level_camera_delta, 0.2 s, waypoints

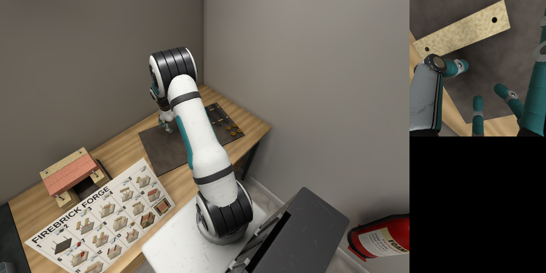R -179 792 689, 10 99 9, -72 13 -68, 57, tips 0 -37 147, 113 -37 129, 21 29 146, -21 30 146, -113 -36 129. Base. Camera 900, 0 80 61, 100 0 0

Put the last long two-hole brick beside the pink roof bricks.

R539514533499518500501t500500500i500500500m500500500r500500500l500500500 B500500500
